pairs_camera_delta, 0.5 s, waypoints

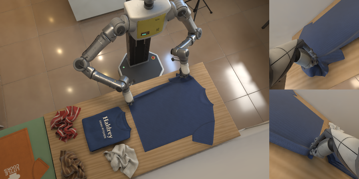R -35 99 1674, 0 33 94, 33 89 -32, 0, tips 17 40 135, 26 55 135, 8 55 136, -11 51 132. L 407 -121 1726, 0 33 95, -33 -89 31, 0, tips 17 -43 134, 24 -58 136, 4 -51 135, -11 -50 131. Base. Camera 2459, 0 -33 -94

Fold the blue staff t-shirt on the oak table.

R: position x=+10 y=+20 z=-26 grip=+1 thumb thumb_x=+5 thumb_y=+37 thumb_z=-18 index index_x=-6 index_y=-18 index_z=-9 middle middle_x=-2 middle_y=-13 middle_z=-7 ring ring_x=+0 ring_y=+1 ring_z=+0 | L: position x=+21 y=+39 z=-67 rotation rx=+0.1 ry=+0.0 rz=-0.1 thumb thumb_x=+4 thumb_y=-34 thumb_z=-17 index index_x=-3 index_y=+20 index_z=-9 middle middle_x=+2 middle_y=+9 middle_z=-6 ring ring_x=+0 ring_y=-2 ring_z=+0 | base forward=+0 left=+0 turn_left=+0.0
